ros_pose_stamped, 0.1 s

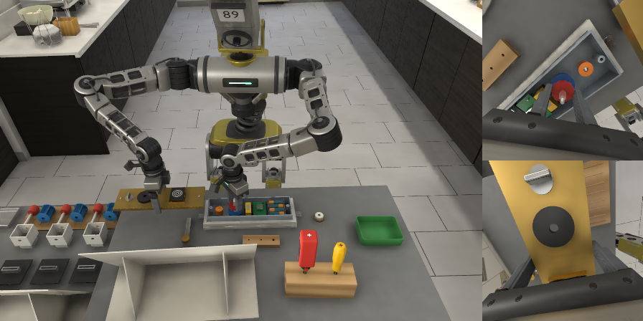R 353 -262 95, 0 0 -100, -100 -9 0, 97. L 330 -13 62, 0 1 -100, -77 -64 0, 38. Base. Camera 1195 113 948, -78 -9 -62, -9 100 -3
right_pose: {position: {x: 0.3528, y: -0.2617, z: 0.0955}, orientation: {x: -0.738, y: 0.675, z: 0.000, w: 0.002}}
right_gripper: {position: 0.0968}
left_pose: {position: {x: 0.3296, y: -0.0127, z: 0.0623}, orientation: {x: -0.906, y: 0.423, z: 0.003, w: 0.002}}
left_gripper: {position: 0.0383}
base: {forward: 0.0000, left: 0.0000, turn_left: 0.000}

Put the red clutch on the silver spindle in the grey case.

right_pose: {position: {x: 0.3527, y: -0.2614, z: 0.0972}, orientation: {x: -0.738, y: 0.675, z: 0.000, w: 0.002}}
right_gripper: {position: 0.0867}
left_pose: {position: {x: 0.3287, y: -0.0123, z: 0.0473}, orientation: {x: -0.906, y: 0.423, z: 0.002, w: 0.002}}
left_gripper: {position: 0.0283}
base: {forward: -0.0002, left: 0.0000, turn_left: 0.000}
